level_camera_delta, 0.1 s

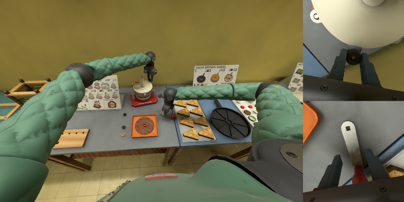R 124 679 486, 0 100 0, 52 0 86, 45. L -12 568 779, 0 100 0, -77 0 63, 25. Base. Head -14 47. Camera 738, 0 74 67, 100 0 0

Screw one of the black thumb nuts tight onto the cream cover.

R500500500 L501500500500534500475 B500500500
